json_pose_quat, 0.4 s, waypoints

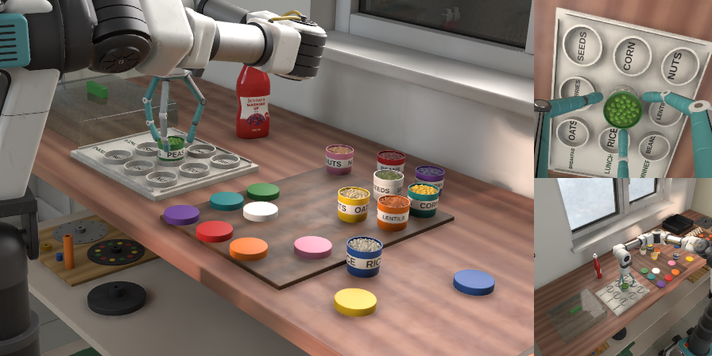R 469 -459 996, 0 0 -100, 5 100 0, 68, tips 0 -41 199, 35 20 200, -35 20 200. Base. Camera -1166 133 1603, 83 -42 -37, -44 -90 2
{"arm": {"position": [0.469, -0.459, 0.996], "rotation": [0.001, 0.027, 1.000, 0.000], "gripper": 0.068, "thumb": [0.000, -0.041, 0.199], "index": [0.035, 0.020, 0.200], "middle": [-0.035, 0.020, 0.200]}, "base": [0.000, 0.000, 0.000]}

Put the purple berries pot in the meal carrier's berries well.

{"arm": {"position": [0.425, -0.513, 1.034], "gripper": 0.082, "thumb": [0.000, -0.047, 0.199], "index": [0.041, 0.024, 0.200], "middle": [-0.041, 0.024, 0.200]}, "base": [0.000, 0.000, 0.001]}
